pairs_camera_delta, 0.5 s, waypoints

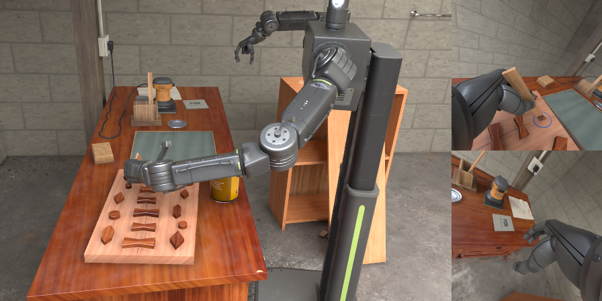R 82 -393 1918, -5 90 44, -86 -26 44, 50, tips 13 8 105, 20 70 105, 6 71 106, -9 34 55, -18 33 50. L -240 44 1259, 5 3 100, 99 10 -5, 0, tips 12 -30 104, 20 -42 105, 4 -44 105, -9 -36 47, -18 -35 43. Base. Camera 720, 4 -90 -44

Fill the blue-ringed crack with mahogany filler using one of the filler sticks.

R: position x=+0 y=+0 z=+0 grip=+1 thumb thumb_x=+0 thumb_y=+0 thumb_z=+0 index index_x=+0 index_y=+0 index_z=+0 middle middle_x=+0 middle_y=+0 middle_z=+0 ring ring_x=+0 ring_y=+0 ring_z=+0 little little_x=+0 little_y=+0 little_z=+0 | L: position x=+0 y=+8 z=+3 thumb thumb_x=+3 thumb_y=-17 thumb_z=-7 index index_x=-2 index_y=+6 index_z=-2 middle middle_x=+1 middle_y=+7 middle_z=-3 ring ring_x=+0 ring_y=+1 ring_z=+0 little little_x=+0 little_y=+0 little_z=+0 | base forward=+0 left=+0 turn_left=+0.0
